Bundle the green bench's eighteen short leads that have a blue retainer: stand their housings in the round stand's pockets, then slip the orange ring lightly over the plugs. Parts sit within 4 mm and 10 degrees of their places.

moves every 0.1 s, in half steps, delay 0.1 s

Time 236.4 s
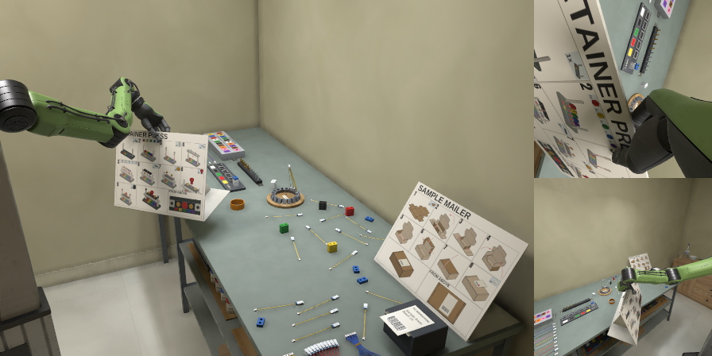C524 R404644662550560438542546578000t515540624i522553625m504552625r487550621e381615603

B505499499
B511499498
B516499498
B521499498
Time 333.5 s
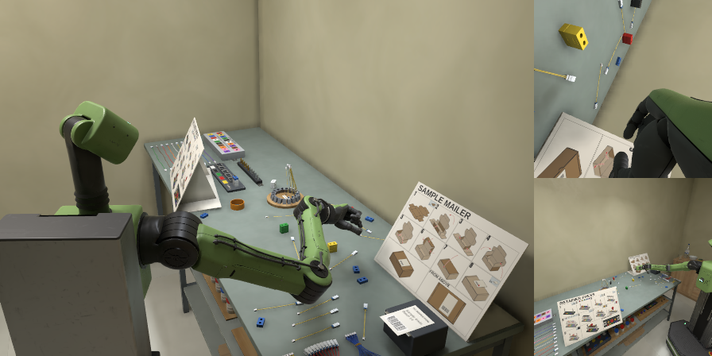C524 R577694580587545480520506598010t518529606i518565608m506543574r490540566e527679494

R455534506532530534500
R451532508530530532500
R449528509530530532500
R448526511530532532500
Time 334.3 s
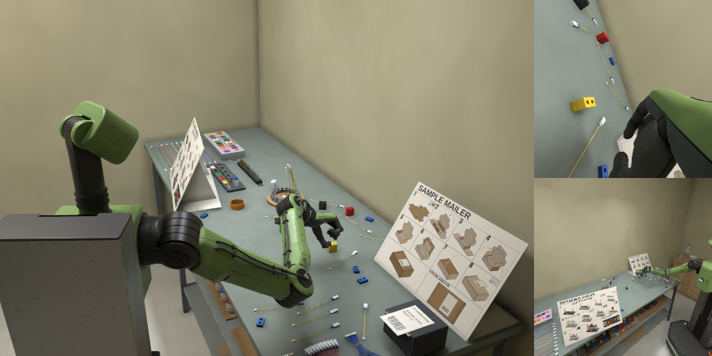C524 R554708583544587480564485575010t518529606i518565608m506543574r490540566e517690504

R439514516526536531500
R439512516524536529500
R441510515523536528500
R448504513519530524500
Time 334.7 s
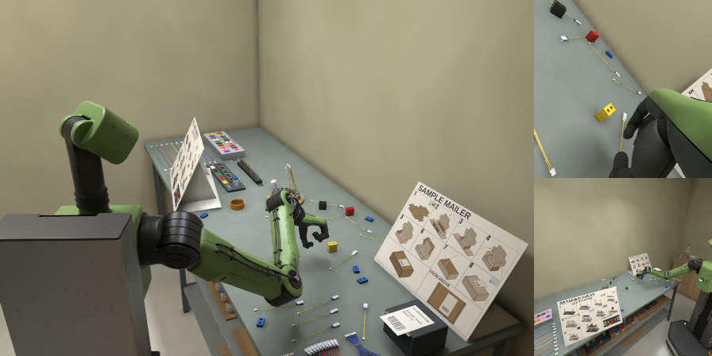C524 R540712587519598490584489552010t518529606i518565608m506543574r490540566e510694510

R459502510514522517500
R477500506507512510500
hold
R499500501
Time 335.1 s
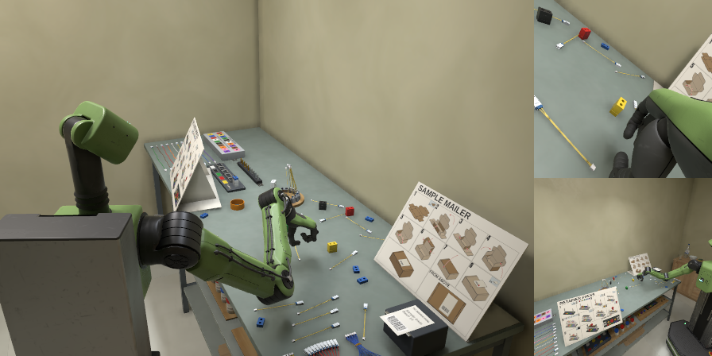C524 R531713590506600498593495537010t518529606i518565608m506543574r490540566e506696513

R499500501500500500500
R499504501
R493518513507498501500
R488536521513494501500
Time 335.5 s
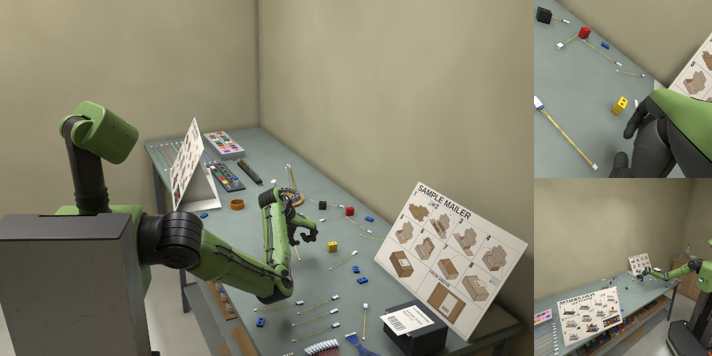C524 R531713590505600499593496536010t518529606i518565608m506543574r490540566e505696514

R488550521513494501500
R492554514509494503500
R494550509
R497540503501498501500
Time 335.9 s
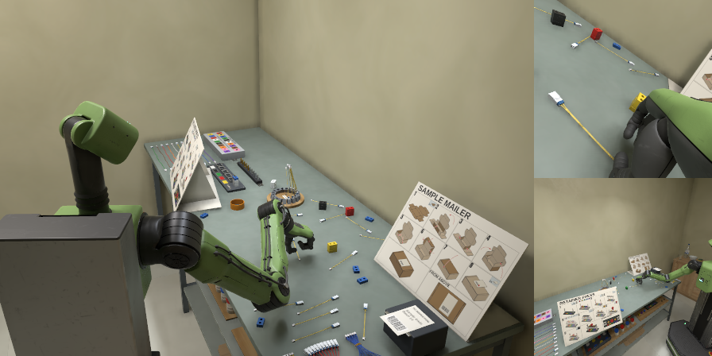C524 R528724594503600506592495539010t518529606i518565608m506543574r490540566e503700511

R500528500500500503500
R500518500
R499512501
R499512499
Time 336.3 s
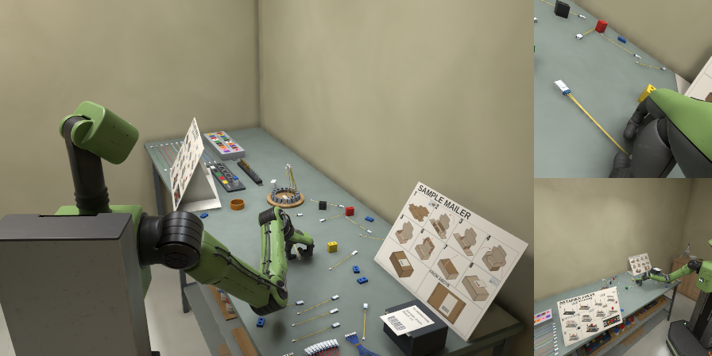C524 R528729595501600506592496540010t518529606i518565608m506543574r490540566e502702509

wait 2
Rt500499501
Ri500499500
Rt500503501i500496500
R501502501t500504501i500495500
R503500500i500495500
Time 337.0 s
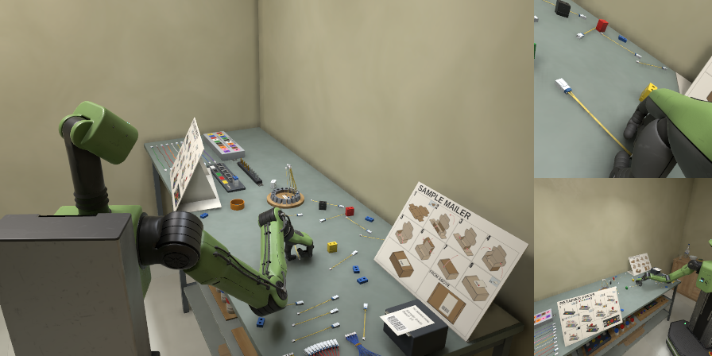C524 R528730595501600507592496540009t517530606i518565608m506543574r490540566e501702509

R503500500i501495500
Rt500502500i500495500
Ri501495500
Rt500502500i500495500
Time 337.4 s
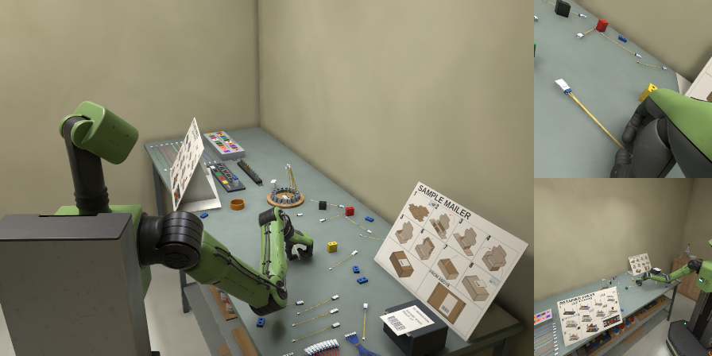C524 R528730595501600506592496540002t517534606i518559608m506543574r490540566e502702509

Rt500503500i501495500
Ri500495499
Rt500503500
Rt500503500
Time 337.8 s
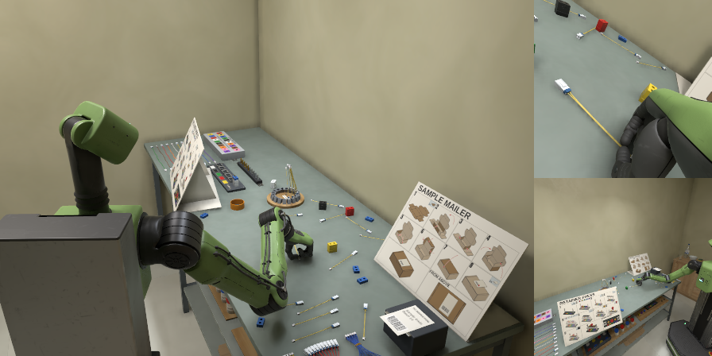C524 R528730595501600506592496540000t517537606i519553608m506543574r490540566e502702509

Rt500504500
Rt500504500i500499500
Rt500500499
Ri500498499m500501499r500500498
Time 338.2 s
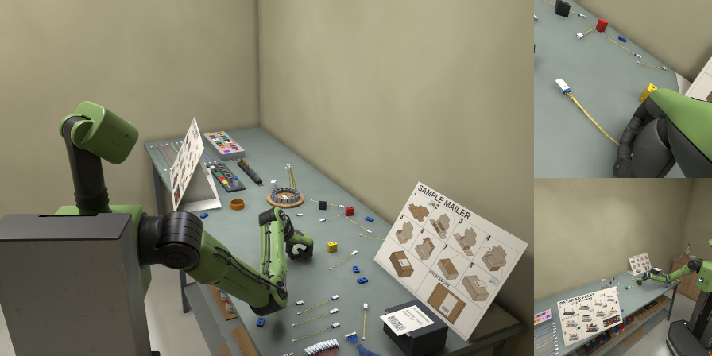C524 R528730595501600506592496540000t517540607i519552608m506543574r490540566e502702509

Rm500501498
Rt500501499r500500497
R500498500m500500498
R500492500
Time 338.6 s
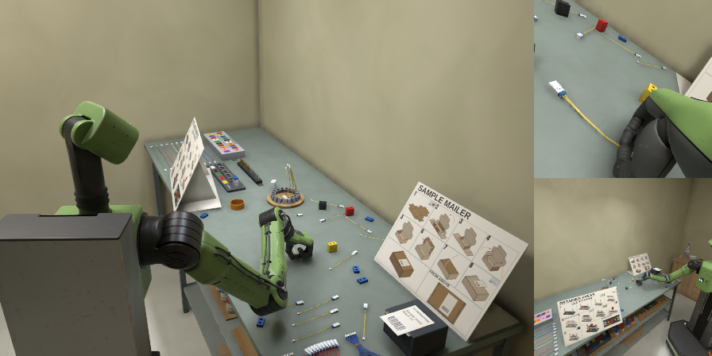C524 R528730595501600506592496540000t517539606i519552608m506544572r490540564e502702509

R500484500
R500480500501500499500
R500478500
R500466500500500497500
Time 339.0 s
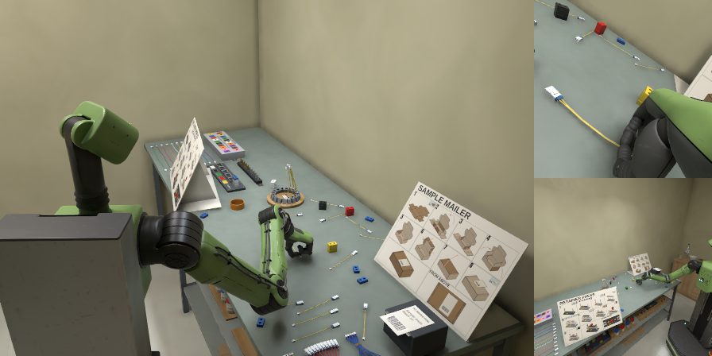C524 R528727595502600507592495540000t517539606i519552608m506544571r490540563e502701510

R500452500500502497500
R500436500501502496500
R496422499503500494500
R490406493503496491500
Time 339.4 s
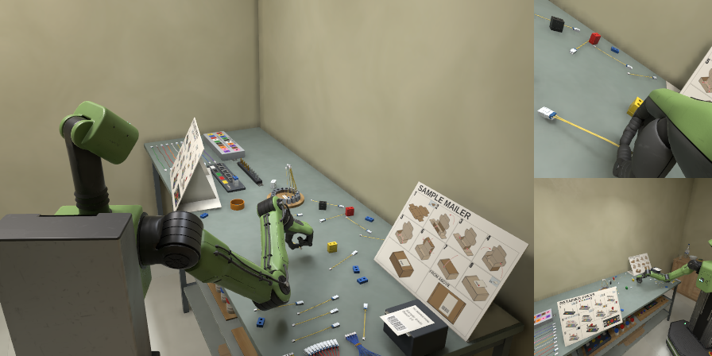C524 R529717595504600507592493539000t517539606i519552608m506544571r490540563e504699512

R487392485501490487500
R497386480496480479500
R514388480487470470500
R545404480474470466500
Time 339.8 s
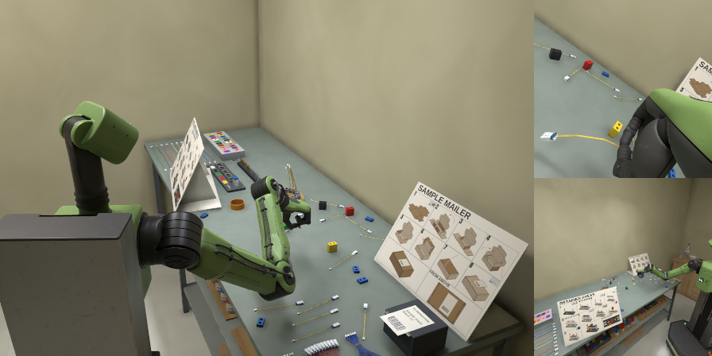C524 R527695592514599509587484546000t517539606i519552608m506544571r490540563e508693515

R572424481467474465500
R592444478461478468500
R603460469459482468500
R607474462454486469500
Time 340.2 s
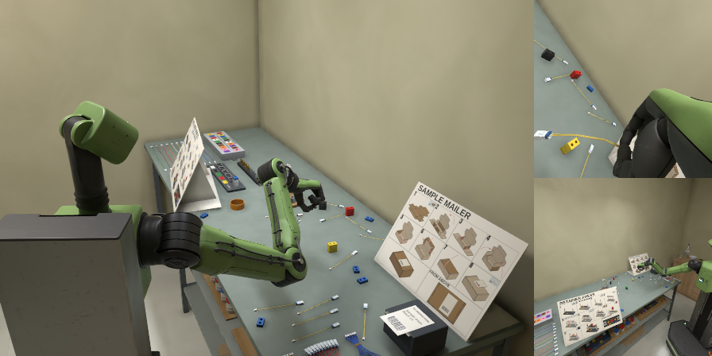C524 R542678587537592492571477567000t517539606i519552608m506544571r490540563e515683516

R608484455452488472500
R607490448452490475500
R607492442452492475500
R605492435450494477500
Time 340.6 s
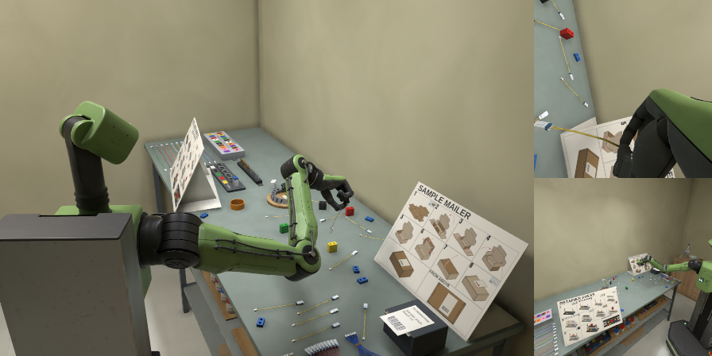C524 R563673579554578470561487578000t517539606i519552608m506544571r490540563e523675511

R602492432450494479500
R597490432450496482500
R588486432452496484500
R571486441459496485500
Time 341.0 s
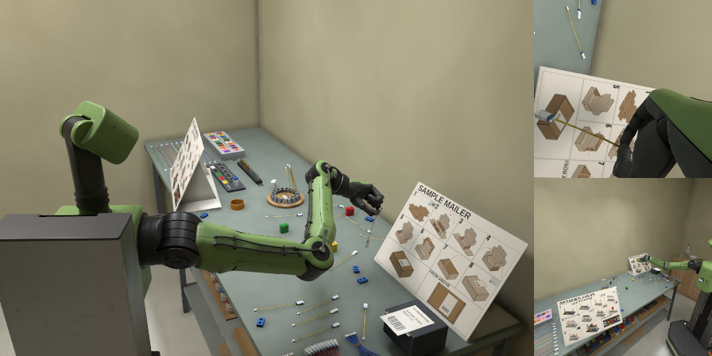C524 R588671562568550446557510581000t517539606i519552608m506544571r490540563e530668502

R553486454469498489500
R528492474483500495500
R508498491494500497500
R500500500
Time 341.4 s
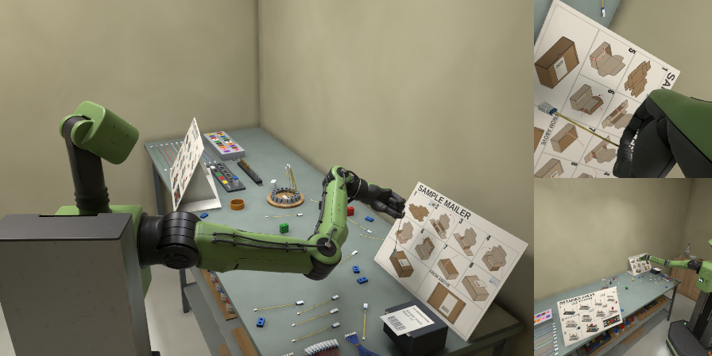C524 R601667552572530437557525578000t517539606i519552608m506544571r490540563e533663497

hold
B501500501
B506500508
B517500520
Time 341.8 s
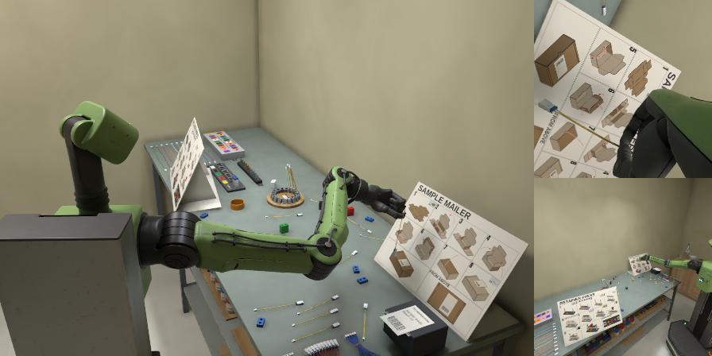C524 R601667552572530438557525578000t517539606i519552608m506544571r490540563e533663496

R496500507 B530501532
B541501540
R497502508 B549501550
R497500503 B556502559
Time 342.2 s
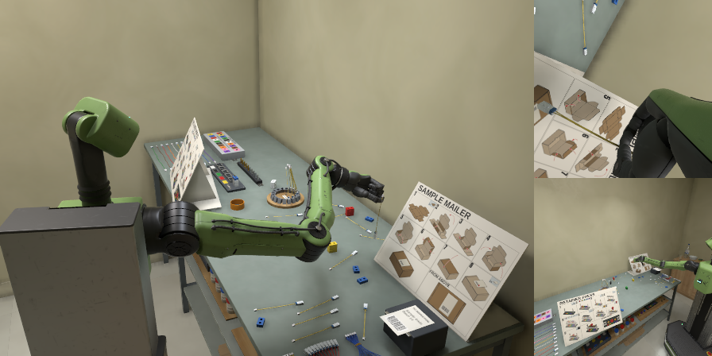C524 R589667583579530446548525584000t517539606i519552608m506544571r490540563e528663521

B560503567
B562503570
B561503570
R497498499500500500500 B557502566
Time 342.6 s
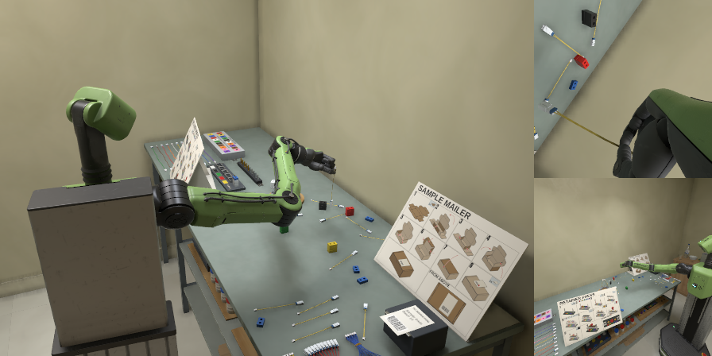C524 R557668642588530463530525592000t517539606i519552608m506544571r490540563e510663568

B550502560
R500496496 B542501550
B532501539
B520500524
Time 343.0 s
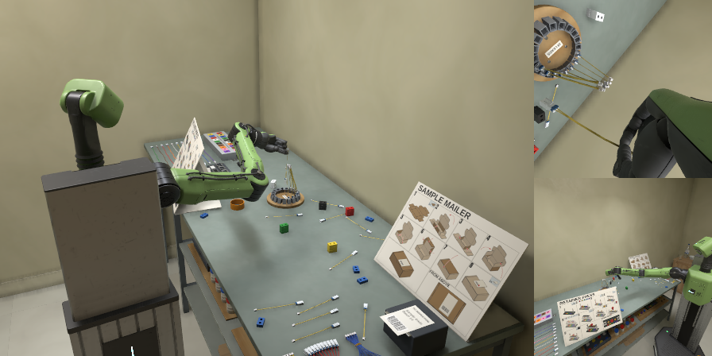C524 R520668688593530479514525596000t517539606i519552608m506544571r490540563e487663606

R505498496 B508500511
R509498494500500500500
hold
hold
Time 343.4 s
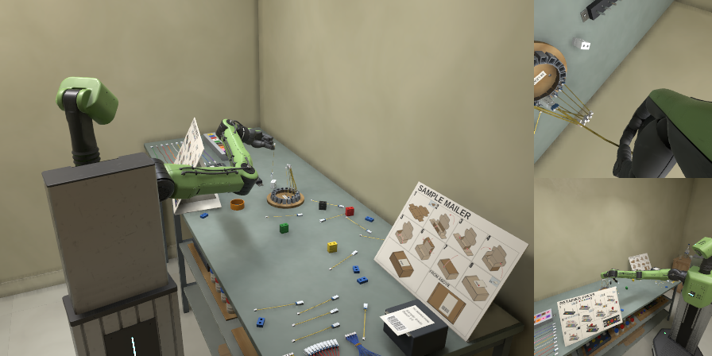C524 R511667697594530482510525596000t517539606i519552608m506544571r490540563e481663614

R495500504
hold
hold
hold
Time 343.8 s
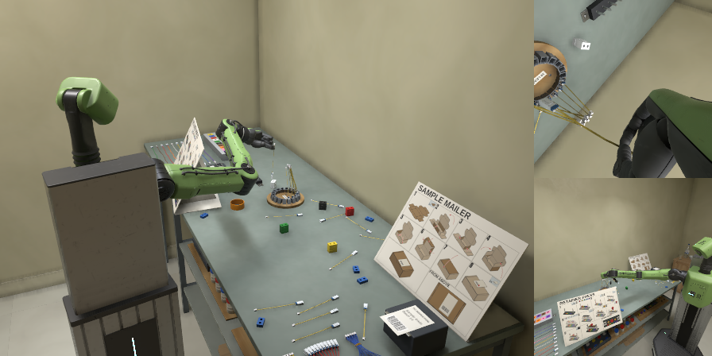C524 R510667697594530483510525596000t517539606i519552608m506544571r490540563e480663615

hold
R510520497502504499500
R519542493504508499500
R524550489504510499500
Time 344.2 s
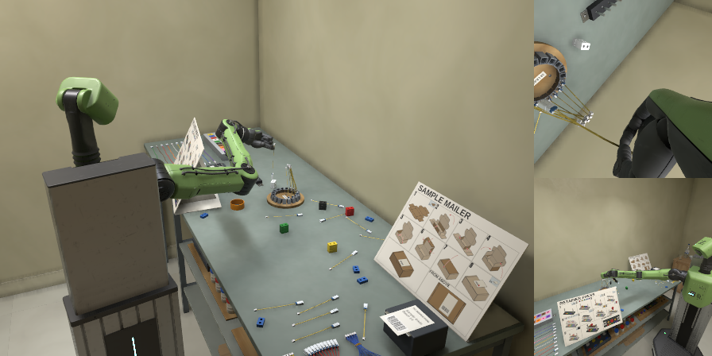C524 R510668697594530483510525596000t517539606i519552608m506544571r490540563e481663614

R524546489504508501500
R515528494
R503510497500502500500
hold
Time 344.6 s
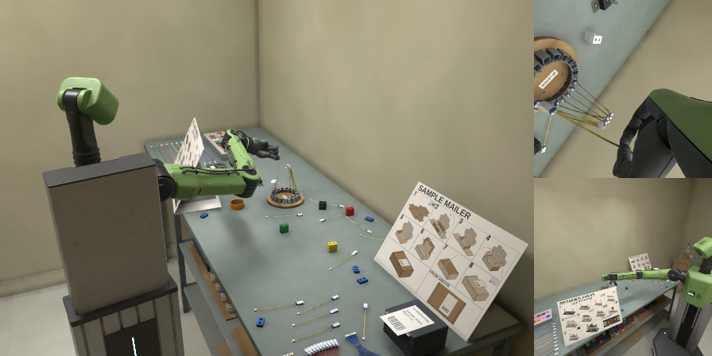C524 R515678695593530478516522596000t517539606i519552608m506544571r490540563e482665612

hold
R500504500499498496500
R500512500496494493500
R500520500493490489500
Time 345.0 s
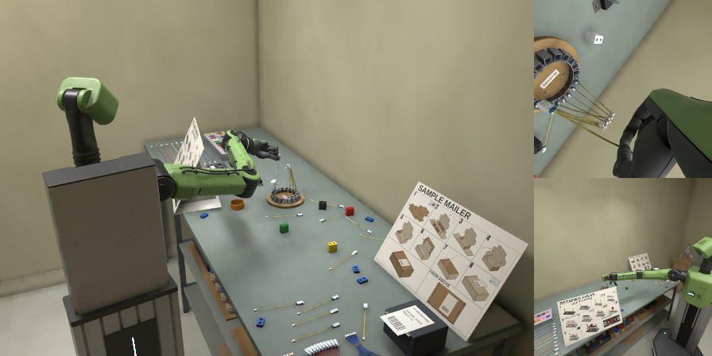C524 R515678695593529478515523596000t517539606i519552608m506544571r490540563e483665612

R500526500491486488500
R504530501493486489500
R507530504496488493500
R512526507499492498500
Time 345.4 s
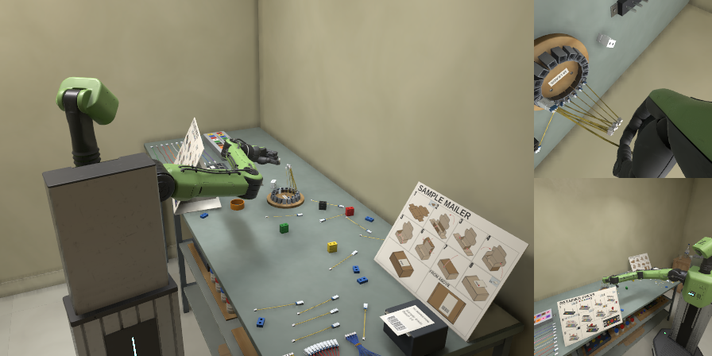C524 R516683695597521485509527596000t517539606i519552608m506544571r490540563e485665609

R513520509501496502500
R510514508503498503500
R510510506503500503500
R507504504503500503500
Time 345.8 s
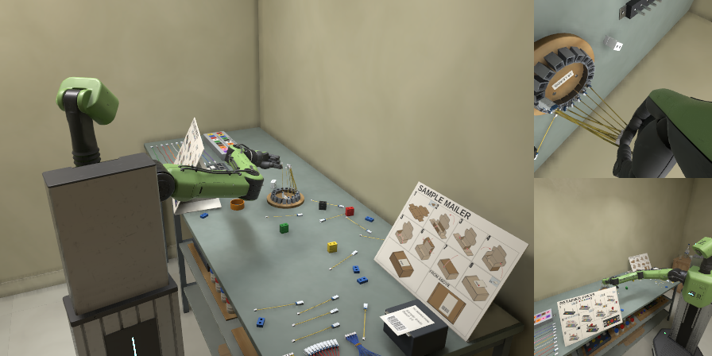C524 R519688696597521489505526596000t517539606i519552608m506544571r490540563e486665608

R503502503
hold
hold
hold
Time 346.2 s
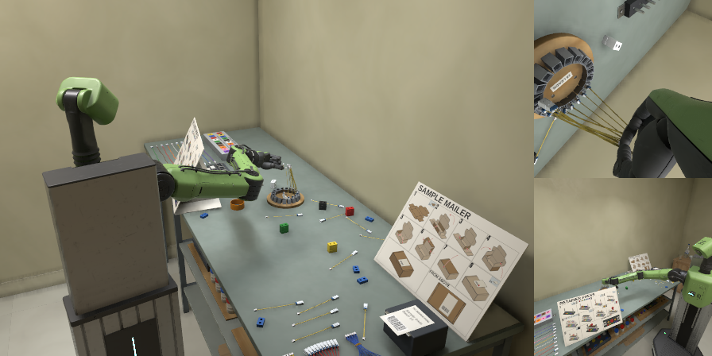C524 R520689697597522489505525597000t517539606i519552608m506544571r490540563e485666608

hold
hold
hold
R502500499
hold
